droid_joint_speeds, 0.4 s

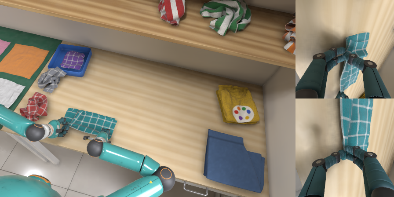R joints 75 67 -56 139 43 -85 83, 462 -146 808, 52 12 -84, 85 4 53, 0, tips 0 -8 144, 12 8 145, -12 9 145. L joints 93 53 -74 134 -138 91 102, 463 77 806, 55 -7 -84, 84 3 54, 0, tips 0 5 142, 12 -7 144, -12 -6 144. Torso joints 381. Base. Camera 109 -404 1842, 53 8 -84, 25 -97 6

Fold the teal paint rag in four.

[0.00, 0.01, 0.00, 0.03, 0.00, -0.01, 0.02, 1.00, 0.000, -0.053, 0.034, 0.000, 0.045, 0.023, 0.000, 0.041, 0.023, 0.00, 0.01, 0.01, 0.03, 0.01, 0.03, 0.02, 1.00, 0.000, 0.051, 0.031, 0.000, -0.040, 0.022, 0.000, -0.044, 0.022, 0.000, 0.000, 0.000, 0.000]
